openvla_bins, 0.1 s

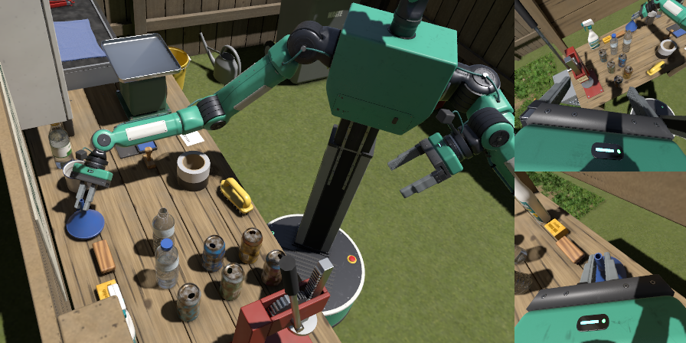R -536 104 1382, -26 96 -14, -97 -26 1, 16. L 320 13 1014, -81 50 31, 3 -50 87, 110. Camera 1259, 14 -68 -72

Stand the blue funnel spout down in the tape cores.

135 118 122 130 116 128 24 128 128 128 128 128 128 255
